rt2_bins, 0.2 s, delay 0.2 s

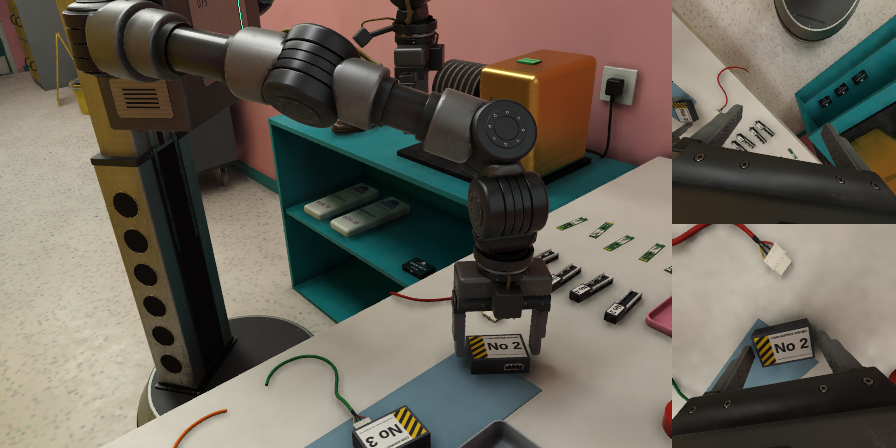R 677 -405 30, 0 0 -100, 97 25 0, 87. L 519 -95 244, 0 0 -100, 0 100 0, 110. Camera 682 -1015 542, -29 83 -47, 95 29 -8

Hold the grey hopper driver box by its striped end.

0 128 128 127 128 128 128 53 128 128 128 128 128 128 0
